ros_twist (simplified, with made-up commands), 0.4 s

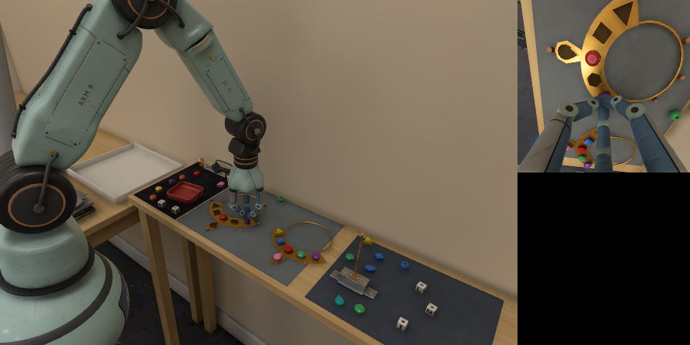R 410 62 34, 0 0 -100, 99 11 0, 0, tips 0 -8 147, 6 3 148, -6 3 148. Camera 93 -640 608, 39 77 -50, 89 -45 0

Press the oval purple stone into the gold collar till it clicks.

twist: {linear: {x: -0.001, y: 0.000, z: -0.033}, angular: {x: 0.00, y: 0.00, z: 0.00}}
gripper: {position: 0.000}
thumb: {thumb_x: 0.000, thumb_y: 0.000, thumb_z: 0.000}
index: {index_x: 0.002, index_y: 0.001, index_z: 0.002}
middle: {middle_x: 0.000, middle_y: 0.000, middle_z: 0.000}
